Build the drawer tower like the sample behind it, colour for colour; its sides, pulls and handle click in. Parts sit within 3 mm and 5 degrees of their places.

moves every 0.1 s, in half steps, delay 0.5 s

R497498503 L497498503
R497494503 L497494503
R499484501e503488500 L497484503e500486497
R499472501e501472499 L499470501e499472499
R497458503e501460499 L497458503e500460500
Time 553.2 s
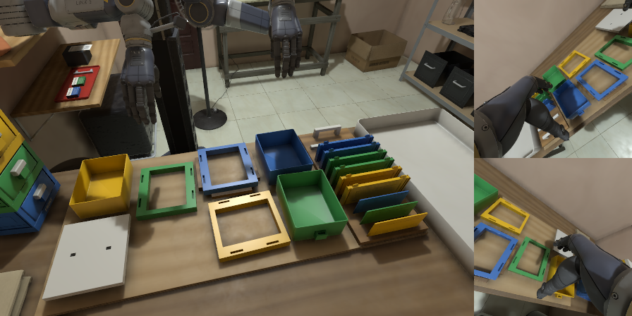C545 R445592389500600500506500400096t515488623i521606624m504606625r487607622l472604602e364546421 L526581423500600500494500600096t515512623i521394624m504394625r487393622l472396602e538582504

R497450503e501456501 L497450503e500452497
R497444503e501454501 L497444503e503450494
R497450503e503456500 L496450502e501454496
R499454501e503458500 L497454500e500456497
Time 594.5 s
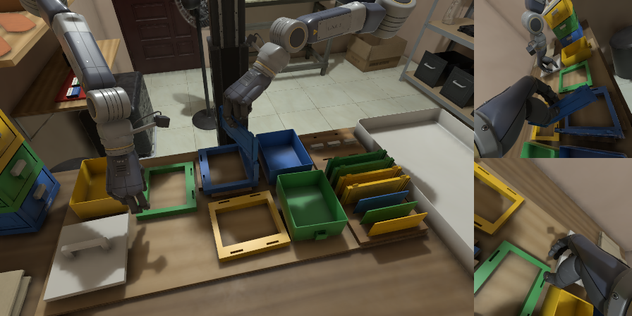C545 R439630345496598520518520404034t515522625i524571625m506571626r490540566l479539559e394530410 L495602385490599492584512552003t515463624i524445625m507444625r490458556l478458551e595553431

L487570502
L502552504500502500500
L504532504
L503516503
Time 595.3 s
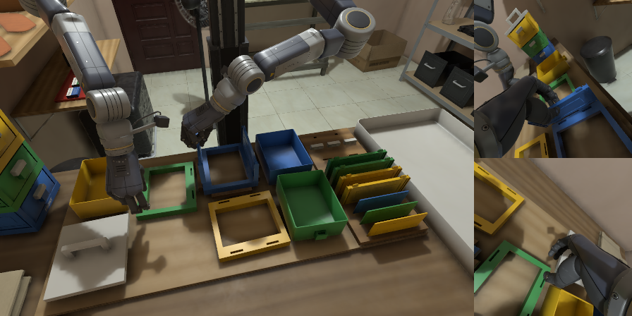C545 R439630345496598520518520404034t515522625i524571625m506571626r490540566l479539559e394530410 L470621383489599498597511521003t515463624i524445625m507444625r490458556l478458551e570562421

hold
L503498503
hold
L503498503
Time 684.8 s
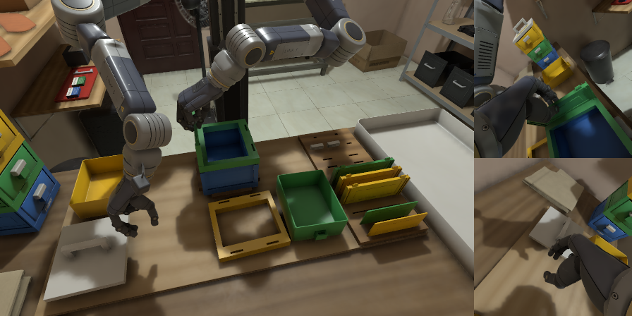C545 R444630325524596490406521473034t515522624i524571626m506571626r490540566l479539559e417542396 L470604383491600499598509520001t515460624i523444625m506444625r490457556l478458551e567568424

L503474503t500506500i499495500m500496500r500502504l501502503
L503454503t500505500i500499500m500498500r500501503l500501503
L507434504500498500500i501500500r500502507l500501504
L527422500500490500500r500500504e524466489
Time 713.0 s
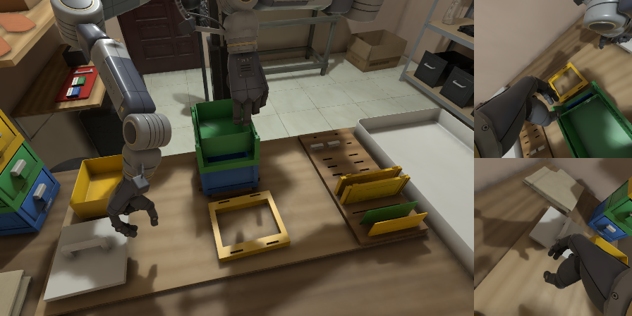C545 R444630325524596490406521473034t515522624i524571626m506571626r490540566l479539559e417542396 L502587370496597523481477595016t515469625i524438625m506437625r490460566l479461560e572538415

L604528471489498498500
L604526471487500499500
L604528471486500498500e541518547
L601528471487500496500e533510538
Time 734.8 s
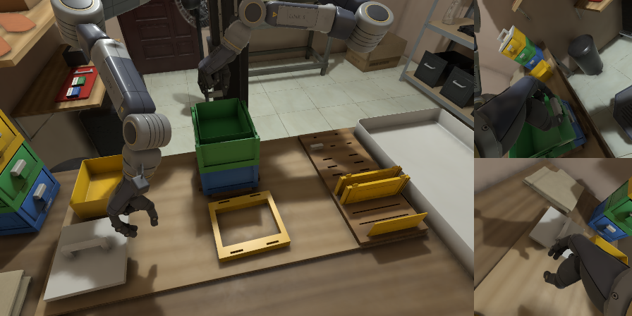C545 R444630325524596490406521473034t515522624i524571626m506571626r490540566l479539559e417542396 L481602419503599490598499520024t515481624i515428625m507455563r490457556l478458551e583560426

L504498490
hold
L501498501
hold
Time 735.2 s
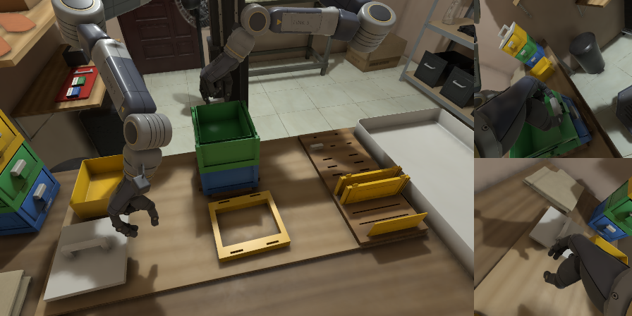C545 R444630325524596490406521473034t515522624i524571626m506571626r490540566l479539559e417542396 L482604413502599490598500520024t515481624i515428625m507455563r490457556l478458551e584560427

hold
hold
L501500501500502500500
L501500501500504500500
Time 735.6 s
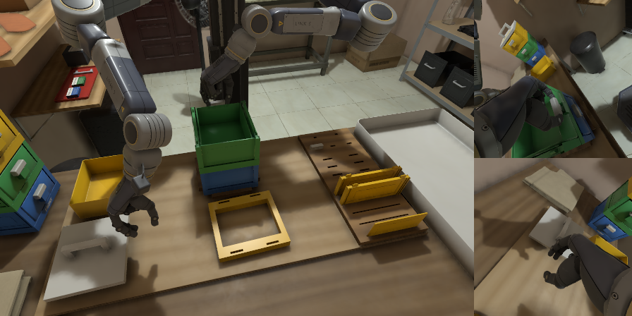C545 R444630325524596490406521473034t515522624i524571626m506571626r490540566l479539559e417542396 L483604411502599490598500520024t515481624i515428625m507455563r490457556l478458551e585559427

L501502501
L501506501
L501510501
L501512501
L501516501
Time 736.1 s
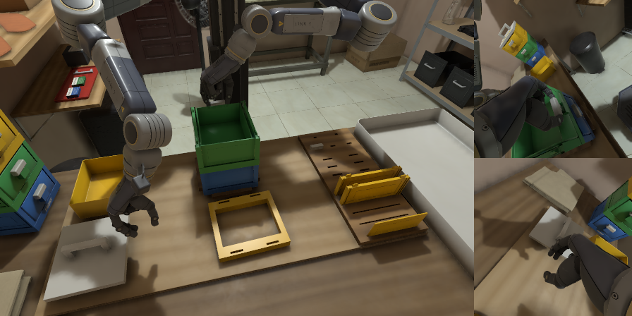C545 R444630325524596490406521473034t515522624i524571626m506571626r490540566l479539559e417542396 L483604411502599490598500519024t515481624i516428625m507455563r490457556l478458551e585559427

L501520501
L501514501
hold
hold
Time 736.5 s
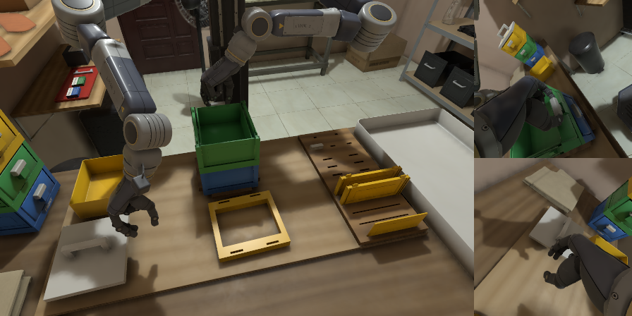C545 R444630325524596490406521473034t515522624i524571626m506571626r490540566l479539559e417542396 L483606411502599490598500518024t515481624i516428625m507455563r490457556l478458551e585560427

L501504501
L501506501
L501506501
L501508501
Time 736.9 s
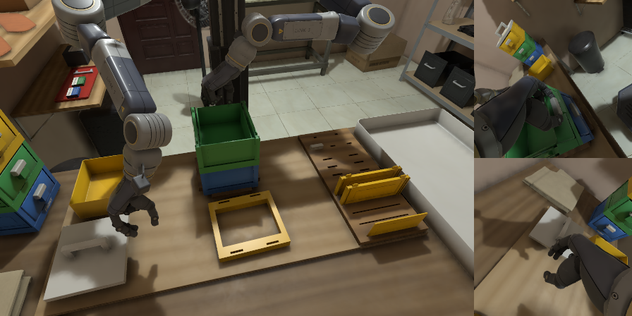C545 R444630325524596490406521473034t515522624i524571626m506571626r490540566l479539559e417542396 L483608411502599490598500518024t515481624i516428625m507455563r490457556l478458551e585562428

L500510500
L501512499
hold
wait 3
L501506501
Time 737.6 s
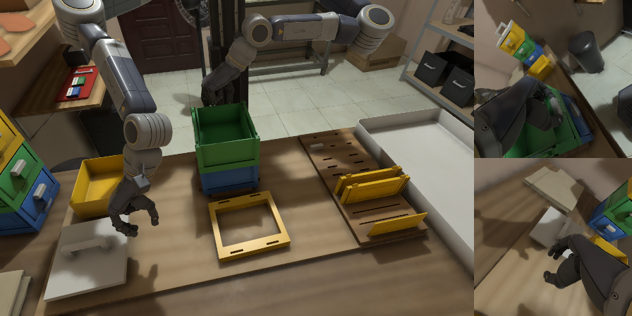C545 R444630325524596490406521473034t515522624i524571626m506571626r490540566l479539559e417542396 L483609411502599490598500518024t515481624i516429625m507455563r490457556l478458551e585562428

L501500501
L501494501e501490496
L501490501
hold
L500494503
hold
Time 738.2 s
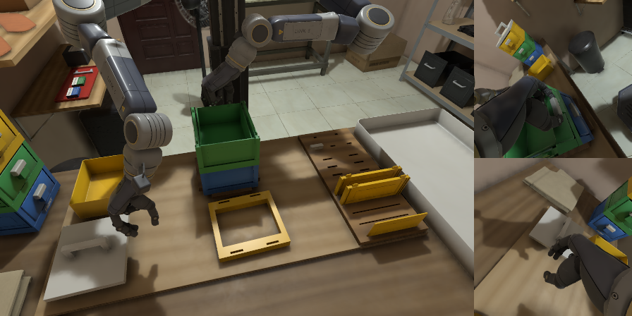C545 R444630325524596490406521472034t515522624i524571626m506571626r490540566l479539559e417542396 L483609411502599490598500518024t515481624i516429625m507455563r490457556l478458551e585562428

hold
R513500504 L500502500t501482496i501515497
R526500507e518498492 L501506499t500494499i500505499
R549500512e531498487 Lt500501500i500499500
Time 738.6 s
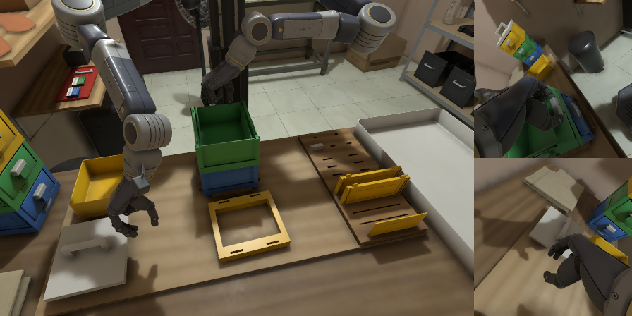C545 R444630325524596490406521473034t515522624i524571626m506571626r490540566l479539559e417542396 L483608411502599490598499518024t515481625i516428625m507455563r490457556l478458551e585561427

R570500516e545504484 Lt500502500i500498500
R591504522e556508484 L503490503t500503500i500497500
R601504523e563510485 L500476506t499504500i500496500
R603506524e570514486 L502456507t499506500i500493500m500501505r500502504l501502502
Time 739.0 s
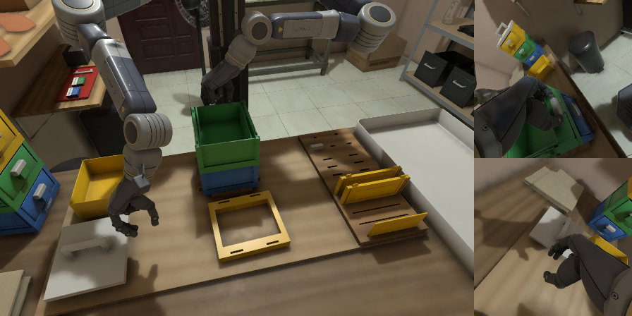C545 R445630325524596490406521473034t515522624i524571626m506571626r490540566l479539559e417542396 L483608411502599490598500518025t515481624i516428625m507455563r490457556l478458551e585561427

R596508523e572514490 L503440506500498500500t500504500m500502507r500501503l500501503
R577522520 L518428498500492500500t500501500m500502508r500502507l501502506
R556536513 L538426489499484501500m500500506r500500504
R530536509 L560450476499474504500r500500504l500500503
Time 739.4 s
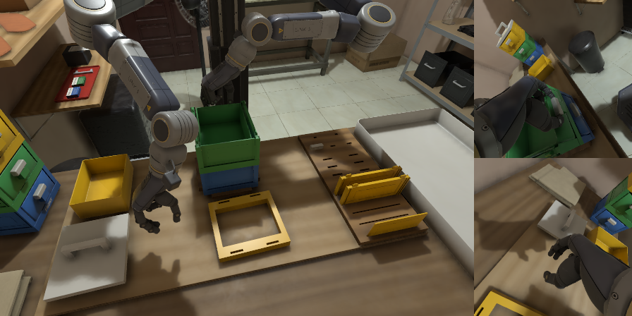C545 R459631328524596490406521472034t515522624i524571626m506571626r490540566l479539559e425542393 L483608410502599490598500518029t516484625i515426625m507455563r490457556l478458551e585560428

R512526505 L575482469499468504500r500500502l500500502
R503514503 L584504466499464504500m500500501r500500502l500500502e560510559
L584514466499464504500e558514564
L581516466496464504500r500501501e551516566
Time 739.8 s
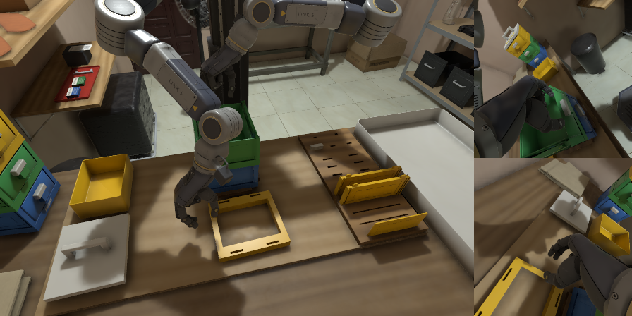C545 R479634332524597490406521473034t515522624i524571626m506571626r490540566l479539559e439545391 L485596410502599490598500521036t515489625i515419625m507457570r490459560l478460555e586555426

L581516466496464504500r500501501
L581518466497464503500
L581516466497464503500
L581516466499464504500
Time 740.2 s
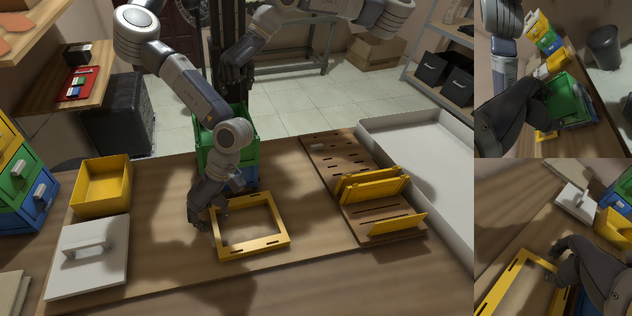C545 R483640333524597490406521473034t515522624i524571626m506571626r490540566l479539559e445550392 L500590404501599489591503542035t515488625i515419625m507457573r490459564l479461559e598554435

L581516466499464504500
L581518466497464503500e513514550
L579516464497464503500
L581516463497464503500
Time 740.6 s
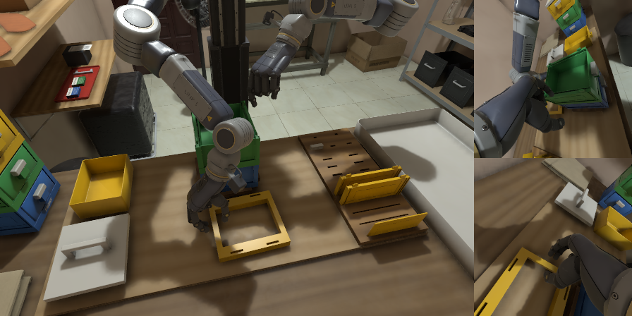C545 R483640333524597490406521473034t515522624i524571626m506571626r490540566l479539559e445550392 L518594396501599487576508565035t515488625i515419625m507457574r490460566l479461559e608559450

L581516466496464504500
L581516466496464504500
L581516466497464503500e498514520
L581516466499464504500
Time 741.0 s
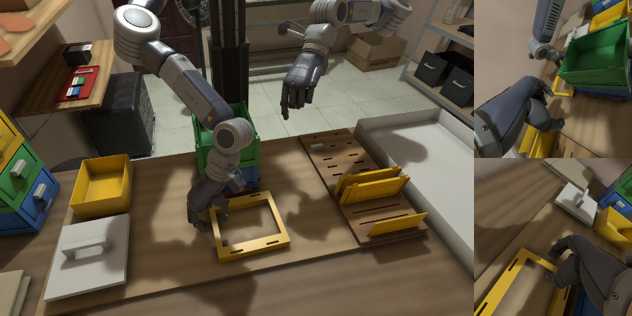C545 R483640333524597490406521473034t515522624i524571626m506571626r490540566l479539559e445550392 L536597388501599486555511583035t515488625i515419625m507457574r490460566l479461559e612563463

L579516464499464504500
L579516464497464503500
L579520464497466503500
L574538467496468504500e486520498
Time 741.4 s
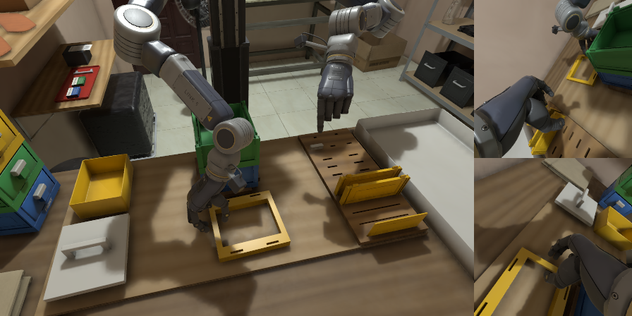C545 R483640333524597490406521473034t515522624i524571626m506571626r490540566l479539559e445550392 L554601380501599485530514594035t515488625i515419625m507457574r490460566l479461559e612568471

L567556472497470503500e482526499
L545568481499478501500e476530500
L522566491497488500500e477528501
L507552498
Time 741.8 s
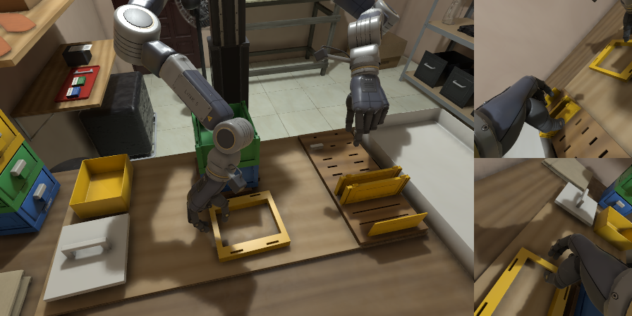C545 R483640333524597490406521473034t515522624i524571626m506571626r490540566l479539559e445550392 L572605372502599484503516599035t515488625i515419625m507457574r490460566l479461559e610571474

L501532501
L497514503
hold
hold
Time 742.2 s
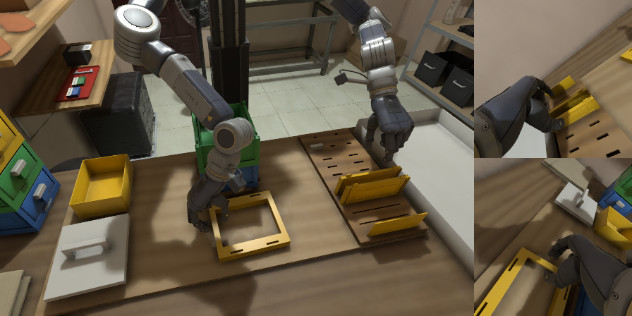C545 R483640333524597490406521473034t515522624i524571626m506571626r490540566l479539559e445550392 L587616365503599484482517597035t515488625i515419625m507457574r490460566l479461559e606576474

hold
hold
R497498503
hold
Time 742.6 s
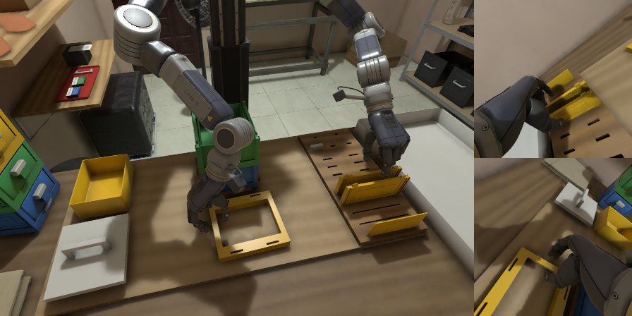C545 R483640333524597490406521473034t515522624i524571626m506571626r490540566l479539559e445550392 L588625365503598483480518596035t515488625i515419625m507457574r490460566l479461559e604580475

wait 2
Li500499501m499500501
Lt500505501i501492502m499499512
Lt500514501i504484501m498490532
Lt500520499i506483499m499462547
Lt500518497i507484497m501441537
Lm502454518
Lm502471502
hold
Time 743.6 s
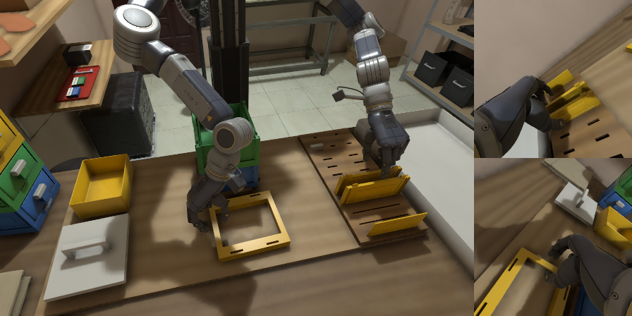C545 R483640333524597490406521473034t515522624i524571626m506571626r490540566l479539559e444550392 L588625365503598483480518596041t515491625i516413627m506457582r490460566l479461559e604580475

hold
hold
hold
hold
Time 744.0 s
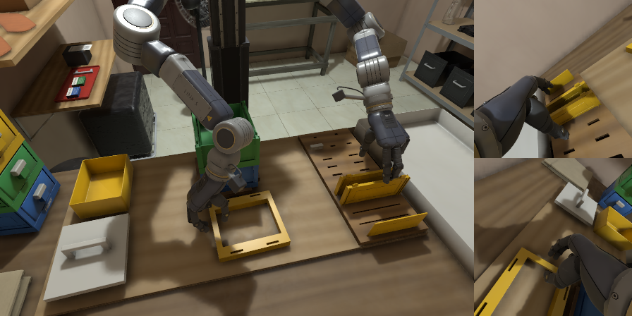C545 R483640333524597490406521473034t515522624i524571626m506571626r490540566l479539559e444550392 L588625365503598483480518596096t515511623i523395624m506402626r490460566l479461559e604580475

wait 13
R497508503
R497518503501500501500
R497528503
R499532501
R497530503
R496520502
